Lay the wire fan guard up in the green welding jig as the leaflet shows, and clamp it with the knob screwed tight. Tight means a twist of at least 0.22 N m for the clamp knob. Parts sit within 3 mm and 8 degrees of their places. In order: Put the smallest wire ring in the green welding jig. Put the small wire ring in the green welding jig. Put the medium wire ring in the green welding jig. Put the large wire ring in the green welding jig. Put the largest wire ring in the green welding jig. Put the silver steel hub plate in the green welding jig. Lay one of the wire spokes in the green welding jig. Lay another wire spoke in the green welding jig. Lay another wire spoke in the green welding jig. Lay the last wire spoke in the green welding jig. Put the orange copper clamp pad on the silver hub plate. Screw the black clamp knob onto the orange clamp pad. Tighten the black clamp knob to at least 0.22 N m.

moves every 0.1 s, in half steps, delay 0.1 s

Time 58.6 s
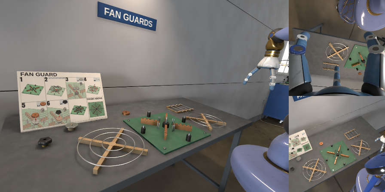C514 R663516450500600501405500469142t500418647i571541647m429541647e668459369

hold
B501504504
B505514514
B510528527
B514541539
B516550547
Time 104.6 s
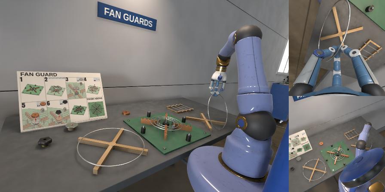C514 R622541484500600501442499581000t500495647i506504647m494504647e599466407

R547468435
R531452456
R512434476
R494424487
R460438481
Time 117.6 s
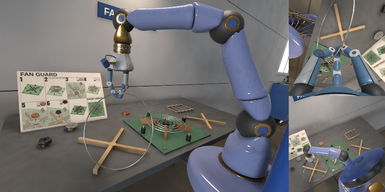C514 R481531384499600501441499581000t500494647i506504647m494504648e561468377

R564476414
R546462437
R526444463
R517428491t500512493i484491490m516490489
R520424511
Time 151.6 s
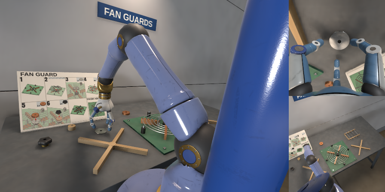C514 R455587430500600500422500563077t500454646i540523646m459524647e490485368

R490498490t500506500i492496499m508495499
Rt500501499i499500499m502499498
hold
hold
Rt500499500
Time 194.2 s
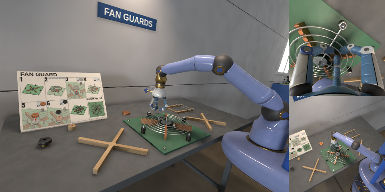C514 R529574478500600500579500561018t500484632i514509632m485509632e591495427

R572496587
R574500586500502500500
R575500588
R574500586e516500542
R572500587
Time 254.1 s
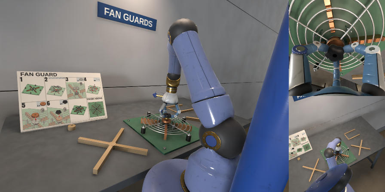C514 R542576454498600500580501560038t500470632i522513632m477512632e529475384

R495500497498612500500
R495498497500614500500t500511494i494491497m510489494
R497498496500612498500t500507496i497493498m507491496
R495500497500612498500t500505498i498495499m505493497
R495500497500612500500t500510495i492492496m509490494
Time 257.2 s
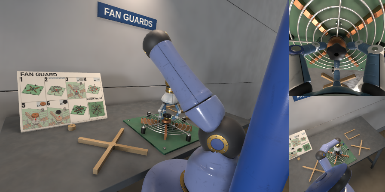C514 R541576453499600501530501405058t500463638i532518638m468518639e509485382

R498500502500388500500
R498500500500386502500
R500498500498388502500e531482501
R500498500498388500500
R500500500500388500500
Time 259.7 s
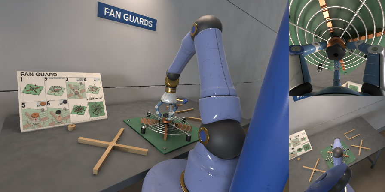C514 R540576453500600501425500433058t500463638i532519638m468518639e549470384

R500500500500388502500
R500500500498398502500t500504496i495497494m505497494
R500500500500418500500t500511494i491494494m510495494
R500500500500446500500t500508498i493496498m507496498e525500504
R500498500500474502500t500511496i485491494m514492494
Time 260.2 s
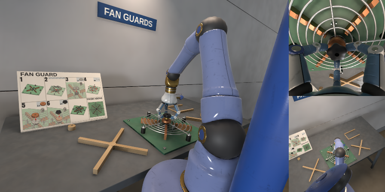C514 R540576453500600500504500400046t500469634i528517634m474515634e553471385

Rt500518492i475485486m522487488
R498498500500500500500t500520489i474483482m522487485
R498498500t500519490m520488487
Rt500518491i477484484m518489488
Rt500514493i480486487m515490491
R496496501500514500500t500510496i485489492m510493495
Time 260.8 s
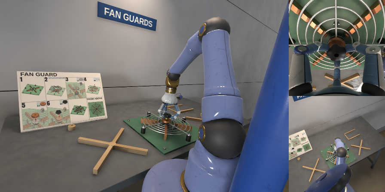C514 R541576453499600500510500401039t500471635i525516634m479513633e556471386

R496498501500538500500t500505498i491492496m504497499
R496498501500568500500t500501500i497496499m497500502
R498498500502594498500t500502499
R498500500502610498500t500505498i492495496m501497499
R498500500500614498500t500506497i490495495m505496497
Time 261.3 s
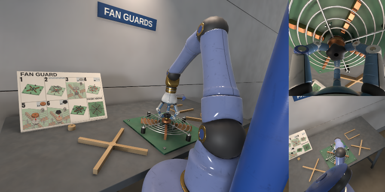C514 R541576453499600500467500405042t500469636i527514635m477514635e554470385

R498500500500616500500t500507497i490496495m506495497
R498500502500618500500t500508496i485493491m512493492
R500498500500616498500t500511493i488495493m508494494
R500498500500614498500t500510495i491496495m506496496
R500498500500614498500t500508495i493497496m504497497
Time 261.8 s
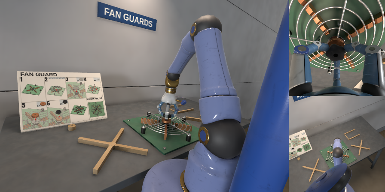C514 R540576453500600501402500480039t500470635i524514634m478513634e548470384

R500498498500614498500t500507496i495497497m503497498
R500498498500612498500t500506497m503497498
R500498498500612498500
R500498498500614498500m505496497
R500498498502614500500i495496497m506495497
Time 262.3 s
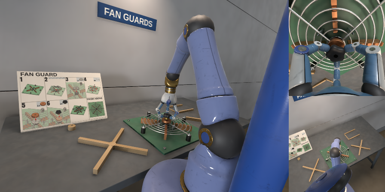C514 R540577453501600500432500573040t500472634i523515634m475515634e542471384

R502498498502612500500t500505497i494496497
R502498498500612498500t500505497m507493496
R500498498500614498500t500505497i493495496
R499498496500614500500
R499498496500614500500
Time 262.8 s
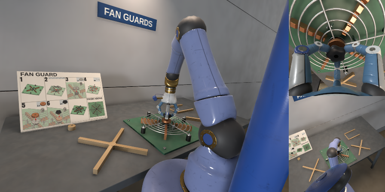C514 R541577453501600500528500596040t500473633i523515634m476516634e535472384

R499498496500612498500
R499498494500612498500
R499498494500612500500
R497498494500614500500e464514494
R497498494500616498500t500505498i492496496
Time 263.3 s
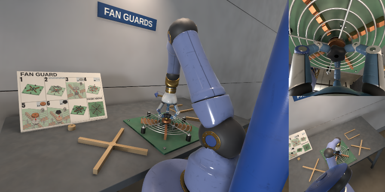C514 R541577453500600499593500536040t500473633i524515634m476516634e529475384

R495498495500614498500
R495498497500614498500
R495498497500614498500
R495498497500614498500i491497496m505491496
R495498497502612498500
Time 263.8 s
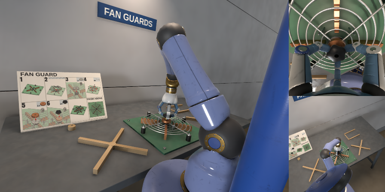C514 R541577453499600499571500430040t500473633i525515634m477516634e519479383

R493498497502612498500
R493498497500600500500t500503499i496498498m503496498
R494498499500582500500t500501500i500499500m500501500
R494498499500556500500t500499500i501500500m499501500
Rt500499499i501501500m498501500
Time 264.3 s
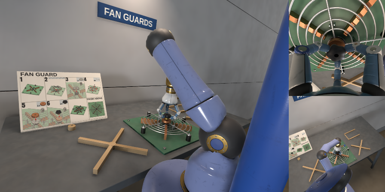C514 R541577453499600501487501401041t500472634i525515634m477516634e511484383

R498500498498506500500t500498499i501502499m497501500
R500500500t500498499i501502499m497501500
Rt500494504i506504505m492503505
Rt500493505i505502505m493502505
Rt500495504m495501504
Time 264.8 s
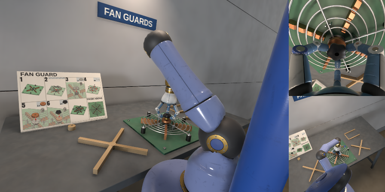C514 R540576453499600500476500403049t500468634i529518635m473518635e510485383

R500500500500498500500
R500500500500480500500
R500500500500454500500
R502498500500424500500
R502498500500402500500e526478499
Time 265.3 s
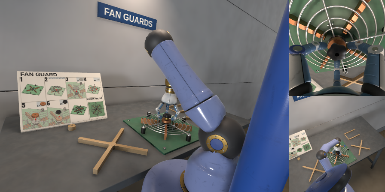C514 R540577453499600500492500400058t500463638i532519639m468519639e511484383

R500500500500390502500
R498500500500388502500
R500498500500386502500
R500498500500388500500
R500500500500388500500
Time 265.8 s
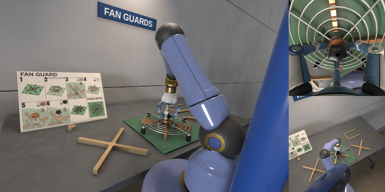C514 R540577453499600500577500436058t500463638i532519639m468519639e520478383

R500500500500388502500
R500498500498386502500
R500498500498386502500
R500500500500386502500
R500500500500386502500
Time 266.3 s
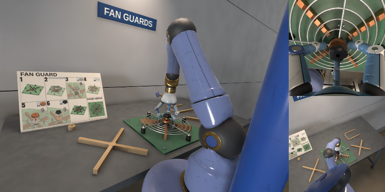C514 R540576453500600499594500533058t500463638i532519639m468519639e529474383

R502500500500388500500e522494500
R500500500500388500500
R500500498498386502500
R500498500498386502500
R500498500500388502500
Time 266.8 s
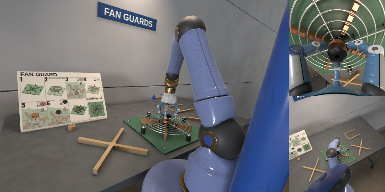C514 R540577453501600500520500598058t500463638i532519639m468519639e536472383

R500500500500388500500
R500500500500388500500
R500500500498388502500
R500500498498388502500
R500500500500386500500
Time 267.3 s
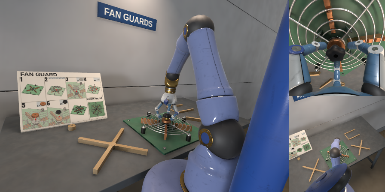C514 R540577453500600500427500568058t500463638i532519639m468519639e543471384

R500500500500386500500
R500498500500386502500
R500498500498386502500
R500500500500386500500
R500502500500388500500
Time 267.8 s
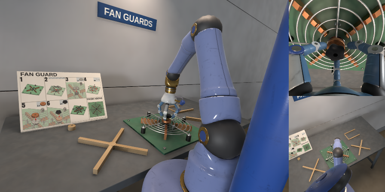C514 R540576453500600501404500472058t500463638i532519639m468519639e549470384

R502500500500388502500e517500503
R502498500498388502500
R498500500500388502500t500501499i498499498m501499498
R500500500500402502500t500507495i494496494m506496494
R500500500500424500500t500510496i497498499m503498499
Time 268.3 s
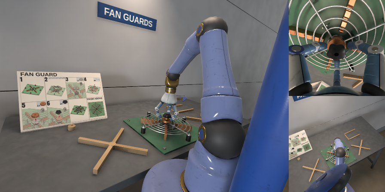C514 R540576453499600500464500407058t500463638i532519639m468519639e555471385

R500498500500456500500t500507498i490494497m510494497e519502503
R500498500500482500500t500513495i481488491m519489491
Rt500519489i471483480m527484481
Rt500519489i473483481m522487485
Ri475484482m520488487
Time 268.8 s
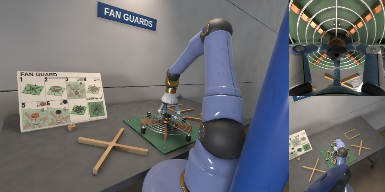C514 R541577453500600500511500401040t500471635i525516635m479513633e558471386

Rt500517491i476485484m518489489
R496496501500502500500t500515493i479486487m515491491
R496498501500520500500t500510495i485489491m510494495
R498498500500546500500t500506498i490492495m504497499
R498498500502576500500t500501500i496497499m497500502
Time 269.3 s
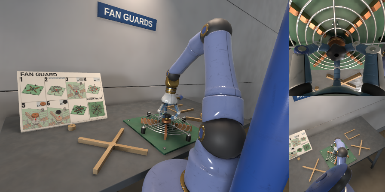C514 R541577453499600500501500400040t500471635i526515635m479513633e558471386

R498498500502600500500t500504498i493495497m500498500
R498498500500612498500t500506497i490494495m503497498
R498500500500616498500t500508496i489494494m506495497
R498500500500618498500i489494494m507495497
R498498500500616498500t500513493i483491489m513492492
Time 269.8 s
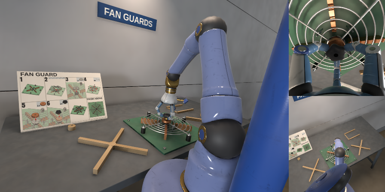C514 R541577453500600501422500438040t500470635i525514635m478513634e553470385

R498498500500614498500t500512493i488493492m509494494
R500498500500614498500t500510495i491495494m506496496
R500498498500614500500t500508496i493496496m503497498
R500498498502612498500t500507496i495496496m503497498
R500498498500612498500t500506497i495496497
